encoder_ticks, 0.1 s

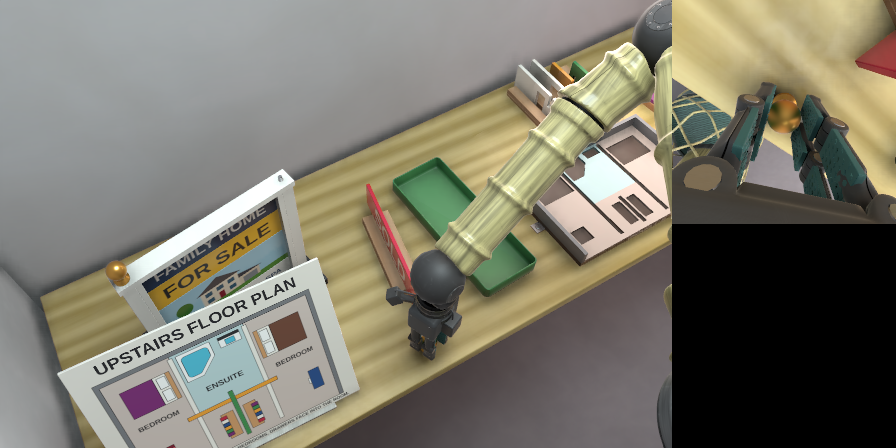R joints 126 69 20 135 -109 -56 76, 452 -363 38, 0 0 -100, -20 -98 0, 28. Torso joints 689. Base. Camera 310 143 1144, 31 -49 -81, -89 -46 -6
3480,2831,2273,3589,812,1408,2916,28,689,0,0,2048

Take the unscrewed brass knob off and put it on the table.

3472,2828,2273,3586,810,1415,2916,1,688,0,0,2048
